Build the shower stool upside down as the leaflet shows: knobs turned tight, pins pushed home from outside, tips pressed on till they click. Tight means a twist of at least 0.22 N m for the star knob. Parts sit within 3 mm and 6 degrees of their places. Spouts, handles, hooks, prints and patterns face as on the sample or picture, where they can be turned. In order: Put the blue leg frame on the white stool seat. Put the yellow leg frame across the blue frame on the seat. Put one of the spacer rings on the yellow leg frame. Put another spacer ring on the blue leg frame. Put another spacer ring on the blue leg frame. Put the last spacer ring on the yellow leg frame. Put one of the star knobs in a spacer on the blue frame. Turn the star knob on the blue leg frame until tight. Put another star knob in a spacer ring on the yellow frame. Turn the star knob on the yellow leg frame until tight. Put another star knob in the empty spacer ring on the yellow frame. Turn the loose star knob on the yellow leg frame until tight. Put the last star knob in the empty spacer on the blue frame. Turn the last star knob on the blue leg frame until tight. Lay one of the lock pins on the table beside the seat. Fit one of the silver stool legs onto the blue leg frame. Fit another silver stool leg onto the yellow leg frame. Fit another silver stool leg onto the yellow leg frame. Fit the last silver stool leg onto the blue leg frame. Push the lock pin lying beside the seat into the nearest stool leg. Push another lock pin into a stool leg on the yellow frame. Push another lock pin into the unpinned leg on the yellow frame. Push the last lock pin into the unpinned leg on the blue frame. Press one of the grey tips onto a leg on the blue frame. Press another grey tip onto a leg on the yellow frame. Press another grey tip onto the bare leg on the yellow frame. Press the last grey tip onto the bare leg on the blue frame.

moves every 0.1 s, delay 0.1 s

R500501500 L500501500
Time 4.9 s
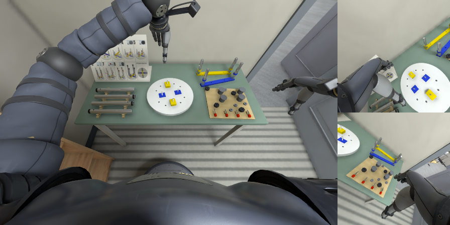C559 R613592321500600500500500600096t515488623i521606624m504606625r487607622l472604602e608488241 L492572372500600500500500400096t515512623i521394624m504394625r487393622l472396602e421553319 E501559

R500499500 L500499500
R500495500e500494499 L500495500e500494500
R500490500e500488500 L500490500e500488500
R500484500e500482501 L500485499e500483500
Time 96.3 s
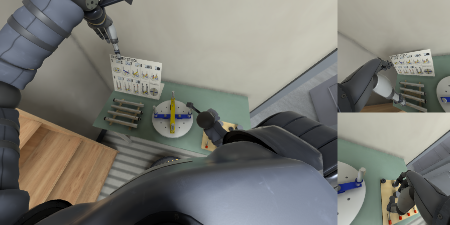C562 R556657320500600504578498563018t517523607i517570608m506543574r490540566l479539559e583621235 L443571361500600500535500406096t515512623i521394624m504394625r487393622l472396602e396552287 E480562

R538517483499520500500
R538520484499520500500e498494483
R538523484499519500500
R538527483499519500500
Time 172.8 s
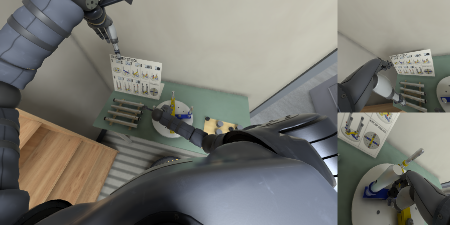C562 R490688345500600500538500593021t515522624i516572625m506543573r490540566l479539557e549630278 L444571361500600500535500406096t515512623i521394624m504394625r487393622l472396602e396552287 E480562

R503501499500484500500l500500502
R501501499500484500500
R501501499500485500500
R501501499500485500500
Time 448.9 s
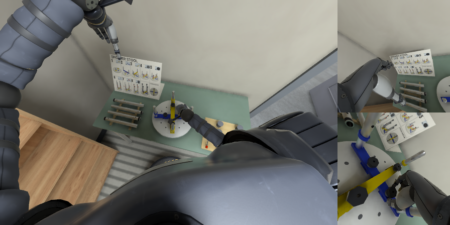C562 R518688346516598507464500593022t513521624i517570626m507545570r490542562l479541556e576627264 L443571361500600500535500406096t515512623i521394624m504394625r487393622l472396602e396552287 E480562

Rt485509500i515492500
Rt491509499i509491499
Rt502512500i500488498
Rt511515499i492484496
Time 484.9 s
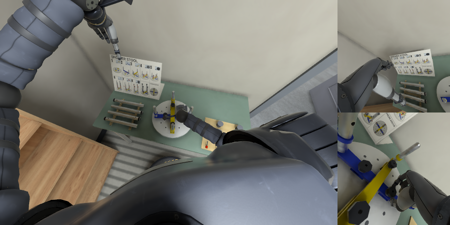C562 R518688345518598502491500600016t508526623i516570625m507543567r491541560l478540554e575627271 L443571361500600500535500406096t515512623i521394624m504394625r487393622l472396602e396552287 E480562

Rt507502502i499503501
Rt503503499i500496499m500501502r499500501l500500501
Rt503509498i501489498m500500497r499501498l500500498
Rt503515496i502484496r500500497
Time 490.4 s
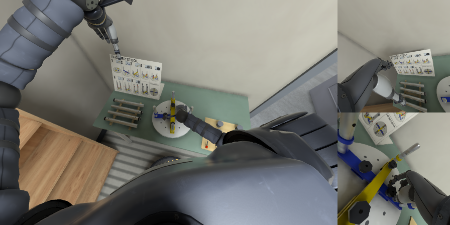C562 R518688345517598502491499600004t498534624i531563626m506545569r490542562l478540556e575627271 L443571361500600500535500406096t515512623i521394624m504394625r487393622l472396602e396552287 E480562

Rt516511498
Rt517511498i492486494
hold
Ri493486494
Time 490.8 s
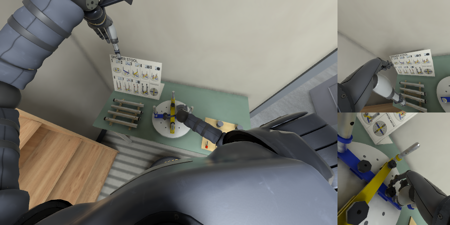C562 R518688345518598502491499600005t501534624i528564625m506545569r490542562l478540556e575627270 L443571361500600500535500406096t515512623i521394624m504394625r487393622l472396602e396552287 E480562

hold
Rt508509498i496489496
Rt502499500i501498499
Rt499493501i504504500
Rt501492501i502504500
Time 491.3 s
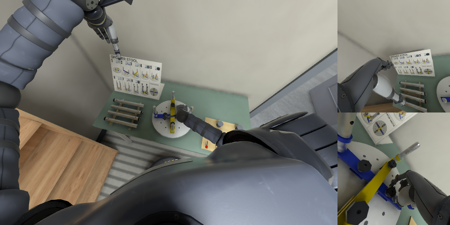C562 R518688345518598502491499600007t500533623i526566625m506545569r490542562l478540556e575627270 L443571361500600500535500406096t515512623i521394624m504394625r487393622l472396602e396552287 E480562

Rt505492501i497505500
Rt509494500i491505500
Rt511496500i489504500
Rt499500500i501499500
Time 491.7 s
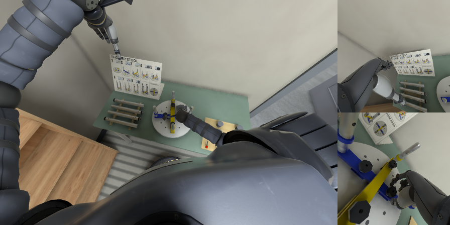C562 R518688345518598502491500600019t507524624i522572625m506545569r490542562l478540556e575627271 L443571361500600500535500406096t515512623i521394624m504394625r487393622l472396602e396552287 E480562

Rt502499500i498499500m500499503r500500502l500500501
Rt505498500i496500500m500499505r500498504l501499503
Ri495501500
Rt505506500i497498500r500499503
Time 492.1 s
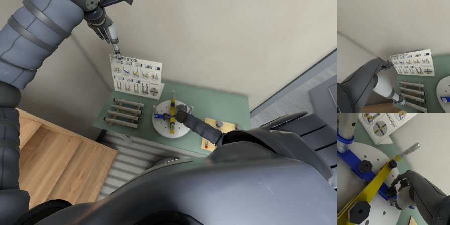C562 R518688345518598502491500600020t512523624i517572625m506543573r490541564l479540558e575627271 L443571361500600500535500406096t515512623i521394624m504394625r487393622l472396602e396552287 E480562

Rt502505500i499497500r500500501
Rt501505500i499496500
Rt500499500i499496500
Rt501512497i501489498m500500499
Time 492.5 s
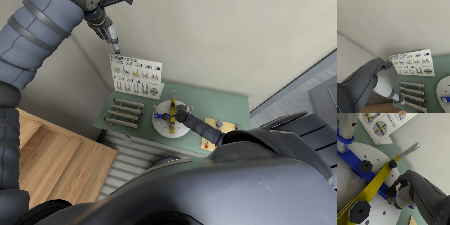C562 R518688345518598502491500600017t515525625i515570626m506543574r490540566l479539559e575627271 L443571361500600500535500406096t515512623i521394624m504394625r487393622l472396602e396552287 E480562

Rt504535486i505468487m500500497r500500497l500500498
Rt508552470i510452471
Rt509555465i511449465m500500497r500500497l501500497
Rt509555464m500500497r500500497
Rt509553465m500500497l501501498
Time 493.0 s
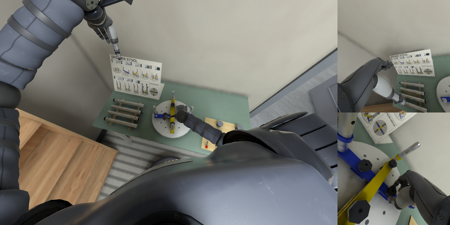C562 R518688345518598502492500600011t515530623i515569624m506543571r490540563l479539557e575627270 L443571361500600500535500406096t515512623i521394624m504394625r487393622l472396602e396552287 E480562

Rm500500497r500500497l500500498
R499499503t509549466m500500497r500500497l500500498
R499499503
R499499503t509548467i512445467m500500497r500501497l500501498
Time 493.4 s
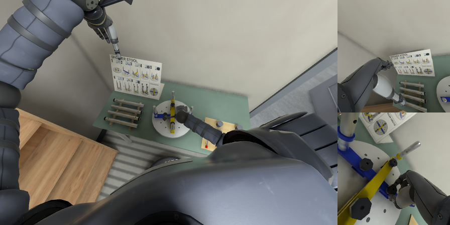C562 R518689344518598501492500600009t515534622i514572623m506544567r490540560l479540554e575627270 L443571362500600500535500406096t515512623i521394624m504394625r487393622l472396602e396552287 E480562

R499499502
hold
R499499503m500501498r499501499l500501498
R499499502
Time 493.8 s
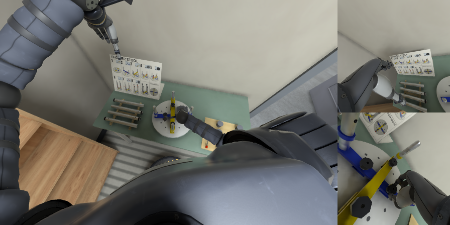C562 R519689343518598502492500600008t516535622i514574623m506544564r490541557l478541552e576627270 L443571362500600500535500406096t515512623i521394624m504394625r487393622l472396602e396552287 E480562

hold
R499499502r500502499
hold
R499499502
R499499502
R499499502
R499499501
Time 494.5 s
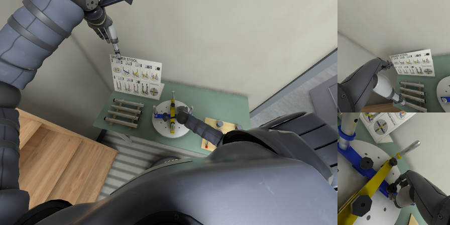C562 R519689343518598502492500600008t516537622i514575623m506545563r490543556l478542551e576627269 L443571361500600500535500406096t515512623i521394624m504394625r487393622l472396602e396552287 E480562

hold
R499499502
R499499502
hold
R499499501
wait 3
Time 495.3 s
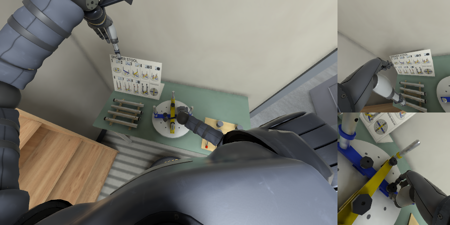C562 R519689342518598502491500600006t517539621i514576623m506545563r490543556l478542551e576627269 L443571361500600500535500406096t515512623i521394624m504394625r487393622l472396602e396552287 E480562

hold
R499499502
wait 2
R499499502501501501500t507542469
R499499502501502501500
R499499502501503500500
R499499502501504500500
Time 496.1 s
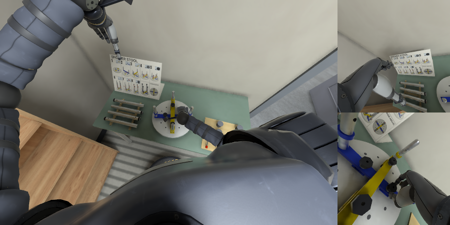C562 R519689342517598502494499600006t517539621i514576623m506545563r490543556l478542551e576627268 L443571361500600500535500406096t515512623i521394624m504394625r487393622l472396602e396552287 E480562

R499499502501504500500
R499499502501504500500
R499499502501505500500
R499498502501505500500
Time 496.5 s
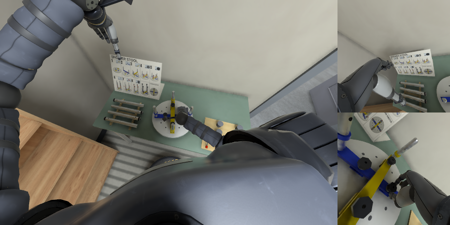C562 R519689342518598502500498600006t516539621i514576623m506545563r490543556l478542551e574628267 L443571361500600500535500406096t515512623i521394624m504394625r487393622l472396602e396552287 E480562

R499498502501504500500
R499499502501504500500
R499498502501504501500
R499498502501505501500
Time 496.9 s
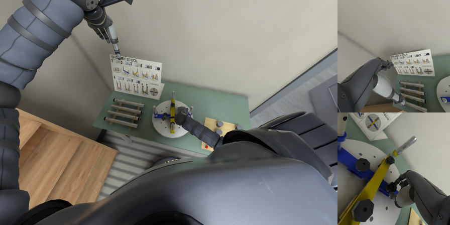C562 R519689342517598502505497600005t515540621i514575623m506545563r490543556l478542551e572628266 L443571361500600500535500406096t515512623i521394624m504394625r487393622l472396602e396552287 E480562

R499498502501505500500
R499498503501504500500
R499498503501504500500
R499498502501504500500
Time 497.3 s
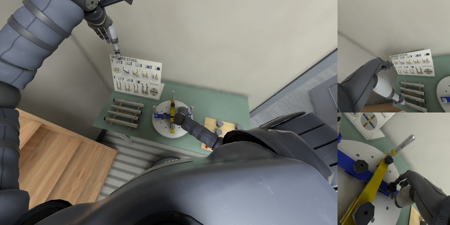C562 R519689342518598502511496599004t513540620i515575623m506545563r490543556l478542551e570629266 L443571361500600500535500406096t515512623i521394624m504394625r487393622l472396602e396552287 E480562

R499498502502505500500
R499498502502505500500
R499498502501504500500
R499498503501504500500t512540471
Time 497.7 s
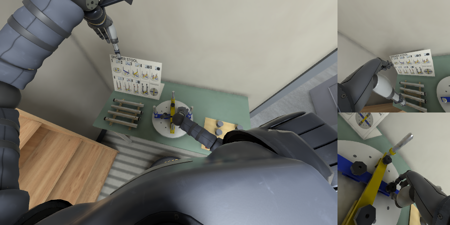C562 R519689342518598502516495599004t512541620i515575623m506545563r490543556l478542551e568630265 L443571361500600500535500406096t515512623i521394624m504394625r487393622l472396602e396552287 E480562

R499498503501505501500
R499498502501505501500
R499498502501504500500
R499498503501504500500
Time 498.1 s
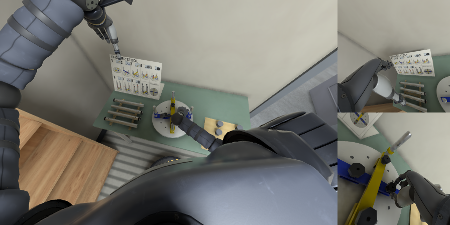C562 R519689342517598502522494597003t512541620i515575623m506545563r490543556l478542551e566630264 L443571361500600500535500406096t515512623i521394624m504394625r487393622l472396602e396552287 E480562

R499498503501504500500t514540471i512443468
R499498502501503500500
R498498503501502500500
R496500501501502500500t505525481i510457472
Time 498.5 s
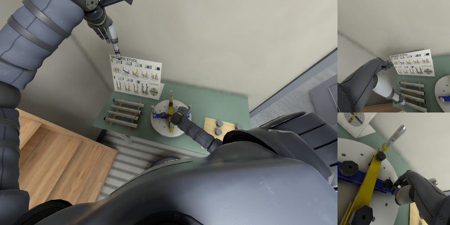C562 R519688343518598502526494596000t518555614i516560621m506545563r490543556l478542551e564630264 L443571361500600500535500406096t515512623i521394624m504394625r487393622l472396602e396552287 E480562

hold
R498500500500501500500t498485510i499506504m500499512r500497510l501498509
R499500500500501500500t499486510
R499501500500501500500t499489508i499503503
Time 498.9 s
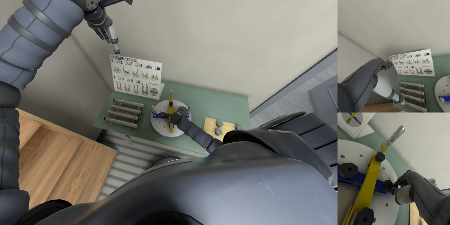C562 R519688343518598502528493596000t515546622i516562624m506543572r490540563l479539557e564631264 L443571361500600500535500406096t515512623i521394624m504394625r487393622l472396602e396552287 E480562

R499502500500501500500t500497502i500499501
R499501500500501500500t500501500i500496500
R500501500500500500500i501494500
hold
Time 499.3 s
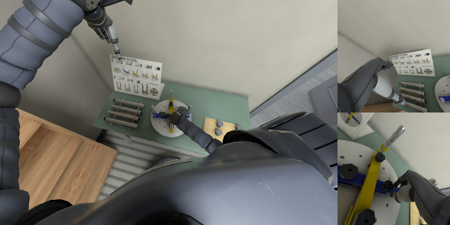C562 R519688343518598502529493595000t515543624i515562626m506543575r490540566l479539560e563631264 L443571361500600500535500406096t515512623i521394624m504394625r487393622l472396602e396552287 E480562

Ri501493500
Ri501492499
Rt501511496i502485495m500500499
Rt504530485i507467483m500500498r500500498l500500498
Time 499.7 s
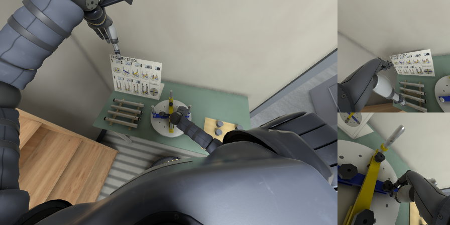C562 R519688343518598502529493595000t515544624i516556626m506543574r490540566l479539560e563631264 L443571361500600500535500406096t515512623i521394624m504394625r487393622l472396602e396552287 E480562

Rt503521490i505477488
Rt501497498i501499497r500500499l500500499
Rt500475501i499519500m500500501r500500502l500500501
Rt500470502i499523501
Ri499524502
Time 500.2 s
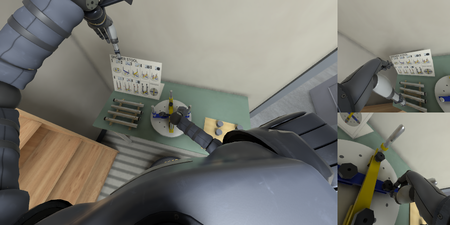C562 R519688343518598502529493595000t515540623i516557623m506544573r490540565l479539558e563631264 L443571361500600500535500406096t515512623i521394624m504394625r487393622l472396602e396552287 E480562

Rt500488500i499511500
Ri500503500
Ri500499500
hold
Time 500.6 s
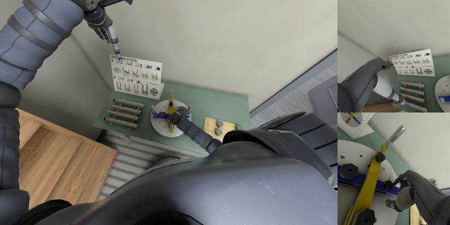C562 R519688343518598502529493595030t515516624i515580625m506544574r490540566l478540559e563631264 L443571361500600500535500406096t515512623i521394624m504394625r487393622l472396602e396552287 E480562

hold
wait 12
R500501500499494500500
R500501500498487500500
R501501499497484500500
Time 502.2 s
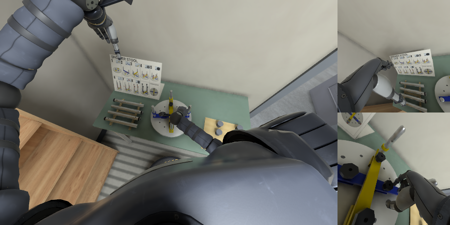C562 R519688343518598502523494597030t515516624i515578625m506544574r490540566l478540559e567630264 L444571361500600500535500406096t515512623i521394624m504394625r487393622l472396602e396552287 E480562

R501501499497485500500
R501500500498485500500
R501500502498484499500l500500501
R501501502497484500500
